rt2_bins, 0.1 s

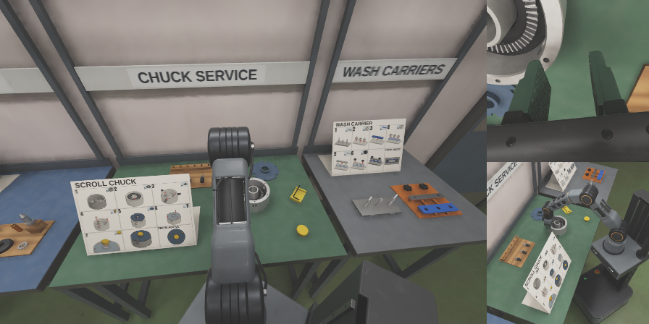R 339 -422 109, -3 -2 -100, 69 72 -4, 40. Base. Head -59 41. Camera -13 95 765, 39 -65 -65, -86 -51 0

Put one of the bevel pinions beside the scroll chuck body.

0 146 132 124 129 128 123 156 128 128 128 128 128
